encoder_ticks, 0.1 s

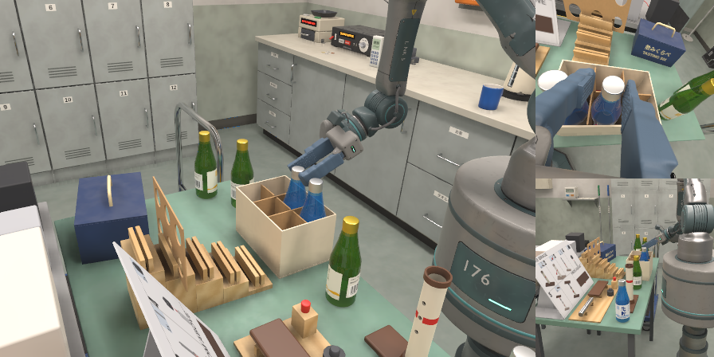R joints 86 44 134 111 58 2, 258 -431 189, 81 -26 -52, -30 -95 1, 42. Torso joints 240. Base. Camera 840 244 628, -53 -71 -46, -81 58 3
3025,2543,3572,3308,2704,2073,42,240,0,0,2048

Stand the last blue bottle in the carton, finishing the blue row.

3038,2507,3581,3275,2692,2096,43,240,0,0,2048
